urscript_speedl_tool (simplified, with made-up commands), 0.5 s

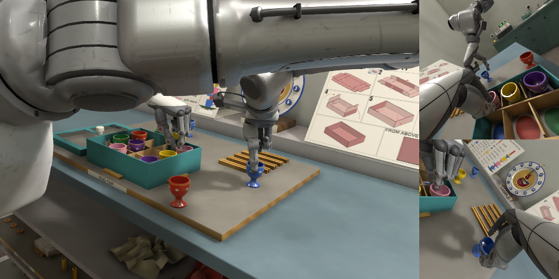R 122 273 743, 8 100 -2, 15 0 99, 31, tips 13 19 134, 16 84 135, 7 47 80, -11 43 71. L -62 272 817, 23 97 -10, -89 25 39, 0, tips 17 -43 134, 18 -57 136, 7 -49 68, -11 -46 60. Camera 349, 2 29 96, 100 -7 0

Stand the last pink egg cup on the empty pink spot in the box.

right: speedl(in_tool([0.000, 0.001, 0.005, 0.00, 0.00, 0.00]), a=5)
right: rq_move(202)
right: set_thumb([0.000, 0.004, -0.001])
right: set_index([0.000, -0.008, -0.001])
right: set_middle([0.000, 0.000, 0.000])
right: set_ring([0.000, 0.000, 0.000])
left: speedl(in_tool([0.000, 0.001, 0.001, 0.00, 0.00, 0.00]), a=5)
left: rq_move(255)
left: set_thumb([0.000, 0.019, 0.004])
left: set_index([-0.004, -0.019, 0.004])
left: set_middle([0.000, 0.000, 0.000])
left: set_ring([0.000, 0.000, 0.000])
